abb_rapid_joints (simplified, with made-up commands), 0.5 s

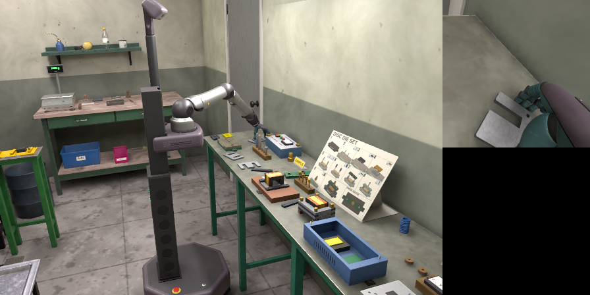R joints -34 83 11 43 -51 24 56, 661 451 864, 0 3 -100, 95 31 1, 84, tips 15 -3 125, 21 96 126, 4 96 125, -13 96 122, -28 97 106. Torso joints 814. Base. Camera -168 -1754 1625, 22 92 -33, 97 -25 -4
MoveAbsJ [-34.3,83.0,11.3,42.9,-50.8,24.1,56.1], v10, fine, tool0;
g_MoveTo 83.7;
Set_thumb [14.7,-2.7,124.7];
Set_index [21.2,96.1,125.6];
Set_middle [3.9,96.0,125.3];
Set_ring [-12.5,96.3,121.6];
Set_little [-28.1,97.3,106.1];
Set_torso [813.8];
Set_base [0.0,0.0,0.0];

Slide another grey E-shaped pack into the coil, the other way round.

MoveAbsJ [-34.3,83.1,11.3,42.8,-50.8,23.9,56.1], v10, fine, tool0;
g_MoveTo 77.1;
Set_thumb [14.8,-1.5,124.5];
Set_index [21.2,94.3,125.5];
Set_middle [3.8,88.1,125.1];
Set_ring [-12.5,93.2,121.5];
Set_little [-27.1,88.2,108.8];
